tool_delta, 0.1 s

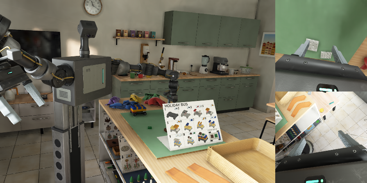R -293 212 547, 56 83 0, -8 6 -100, 110. L 323 593 1734, -1 100 0, -34 0 94, 75. Base. Camera 702, 1 26 97, 100 -5 0

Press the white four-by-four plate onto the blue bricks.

R500500500 L466476529500499501500 B500500500
